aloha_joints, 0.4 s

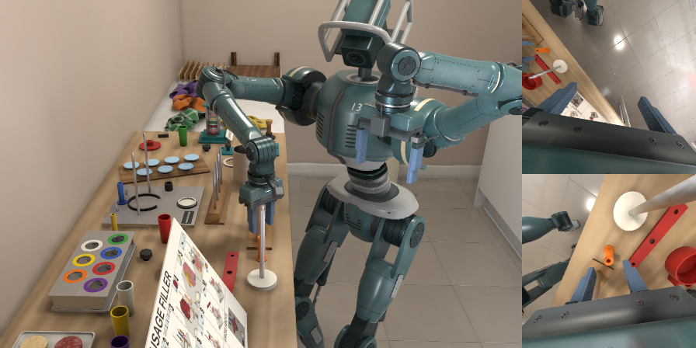R joints 106 13 -111 98 -75 72 -10, 416 -4 110, -1 -1 -100, 100 -2 -1, 48. L joints -21 129 44 92 -52 103 -152, 400 338 389, 0 0 -100, 0 100 0, 110. Torso joints 406. Base. Camera 1225 862 826, -61 -66 -43, -73 68 1
[-0.367, 2.253, 0.762, 1.603, -0.912, 1.794, -2.650, 1.00, 1.854, 0.226, -1.938, 1.703, -1.315, 1.252, -0.170, 0.44, 0.406, 0.000, 0.000, 0.000]

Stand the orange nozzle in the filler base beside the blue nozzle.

[-0.367, 2.254, 0.762, 1.603, -0.912, 1.794, -2.650, 1.00, 1.841, 0.224, -1.947, 1.704, -1.330, 1.239, -0.165, 0.44, 0.406, 0.000, 0.000, 0.000]
